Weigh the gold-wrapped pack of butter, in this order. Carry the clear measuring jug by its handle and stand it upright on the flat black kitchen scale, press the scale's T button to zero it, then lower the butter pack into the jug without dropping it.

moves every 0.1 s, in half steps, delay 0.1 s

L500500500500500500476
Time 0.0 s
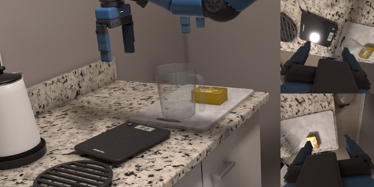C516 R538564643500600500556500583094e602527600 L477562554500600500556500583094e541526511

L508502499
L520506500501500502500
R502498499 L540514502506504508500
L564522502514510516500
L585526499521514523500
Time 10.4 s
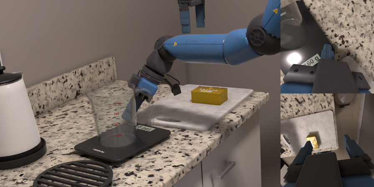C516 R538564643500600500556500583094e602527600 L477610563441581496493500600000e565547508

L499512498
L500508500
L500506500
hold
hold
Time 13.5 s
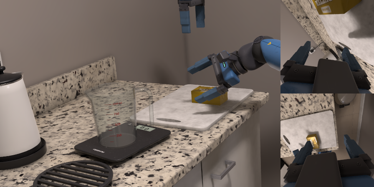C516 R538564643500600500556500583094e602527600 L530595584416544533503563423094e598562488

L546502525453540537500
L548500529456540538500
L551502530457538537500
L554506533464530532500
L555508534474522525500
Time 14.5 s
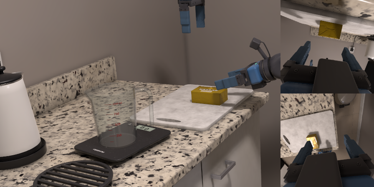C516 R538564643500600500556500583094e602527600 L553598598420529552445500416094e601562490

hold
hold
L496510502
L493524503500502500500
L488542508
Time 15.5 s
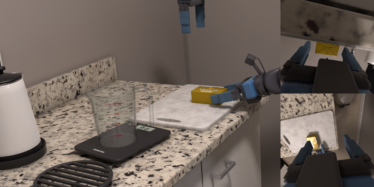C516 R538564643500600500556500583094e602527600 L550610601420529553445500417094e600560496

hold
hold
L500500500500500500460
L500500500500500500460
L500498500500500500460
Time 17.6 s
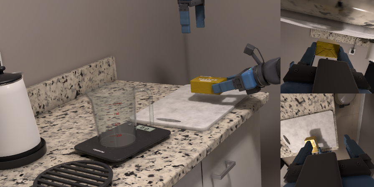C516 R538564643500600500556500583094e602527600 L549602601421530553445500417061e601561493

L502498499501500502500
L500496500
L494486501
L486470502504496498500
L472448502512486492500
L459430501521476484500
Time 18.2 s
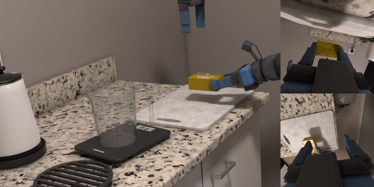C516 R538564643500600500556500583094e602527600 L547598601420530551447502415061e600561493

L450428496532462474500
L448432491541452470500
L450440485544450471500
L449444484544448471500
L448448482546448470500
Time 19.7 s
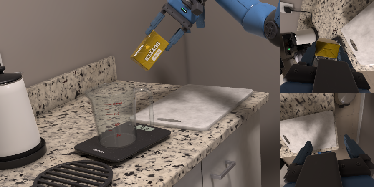C516 R538564643500600500556500583094e602527600 L502559582431572494572569508061e578546519

L441472448546446481500
L442476440545444482500
L443478436545444482500
L445482431545444482500
L447486425545446482500
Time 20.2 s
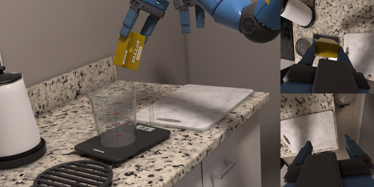C516 R538564643500600500556500583094e602527600 L486553566449586498561538570061e563541516

L449490416545446482500
L454494407541450484500
L463500405527464488500
L475506410515478493500
L486504436507490497500
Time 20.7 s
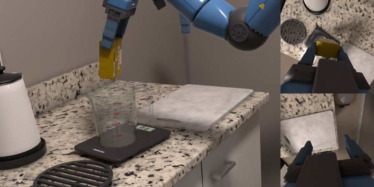C516 R538564643500600500556500583094e602527600 L473552542462592509527502596061e552542503

L496502462
L499500483
hold
hold
hold
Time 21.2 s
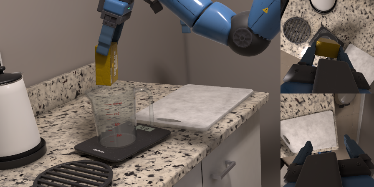C516 R538564644500600500556500583094e602527600 L471553535462592510525500597061e551544497

hold
hold
L504496498
L504496498
hold
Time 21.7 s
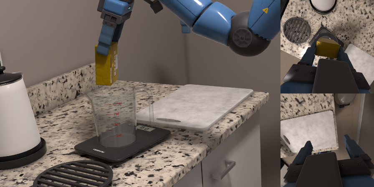C516 R538564643500600500556500583094e602527600 L471553535462592510525500597061e551544497

hold
L499508498499500498500
L497524497500500496500
L495546498499500492500
L494566501498500490500
L495568502498500490500
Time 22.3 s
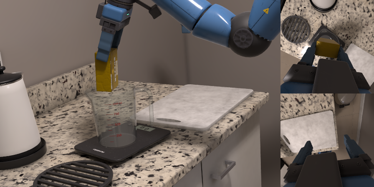C516 R538564643500600500556500583094e602527600 L471559535466593509525499597061e552544497

L495562502499500492500
L498562501499500494500
L502568499
L501572497
L501568497
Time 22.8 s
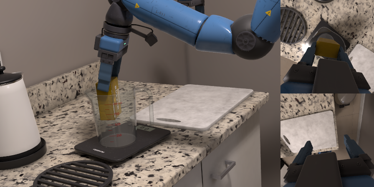C516 R538564643500600500556500583094e602527600 L469578535472596508525499597061e553546495

L502552499
L502534499
L503520501
L502512499
L502506499
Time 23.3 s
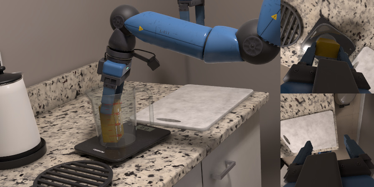C516 R538564643500600500556500583094e602527600 L469591535472596508525499597061e556548494

hold
hold
L502500499500500500500
L500500500500500500510
L500500500500500500504
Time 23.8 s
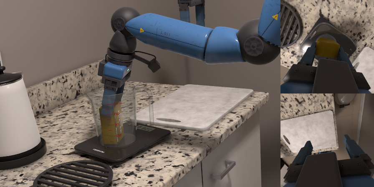C516 R538564643500600500556500583094e602527600 L469592535472596508525499597061e556548494

hold
hold
hold
hold
L502498499
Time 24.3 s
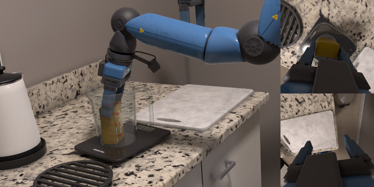C516 R538564643500600500556500583094e602527600 L469592535472596508525499597065e556548494

L502488499
L502474499
L500448500
L500426500
L502410499502500510500
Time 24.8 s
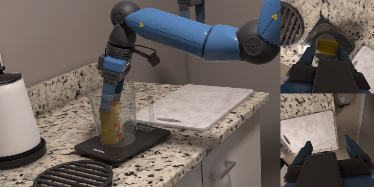C516 R538564643500600500556500583094e602527600 L469586535472596508525499597065e555548494

L508406499505500520500
L520420495504498524500
L527440492504498524500
L530466493504500518500
L525486493502500510500
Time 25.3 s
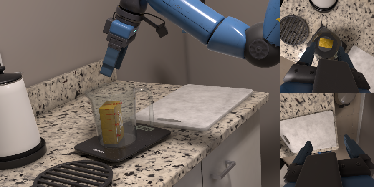C516 R538564643500600500556500583094e602527600 L473565534456589512525500597065e560551493

L514498496500500504500
hold
hold
hold
hold
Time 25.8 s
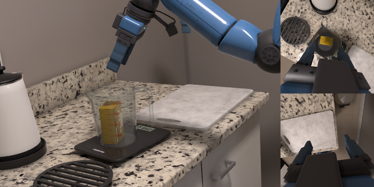C516 R538564643500600500556500583094e602527600 L476563533452587512525500597065e564553492

hold
hold
L501500502
hold
hold
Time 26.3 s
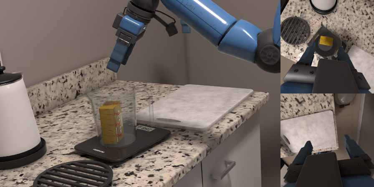C516 R538564643500600500556500583094e602527600 L476563533452587512525500597065e564553492

hold
hold
hold
hold
hold
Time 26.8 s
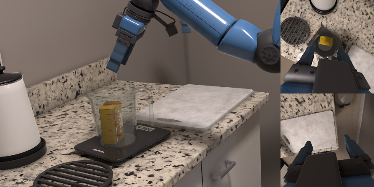C516 R538564643500600500556500583094e602527600 L476563533452587512525500597065e564553492

hold
hold
hold
hold
hold
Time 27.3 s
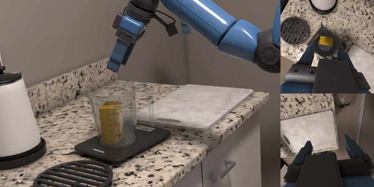C516 R538564643500600500556500583094e602527600 L476563533452587512525500597065e564553492

done
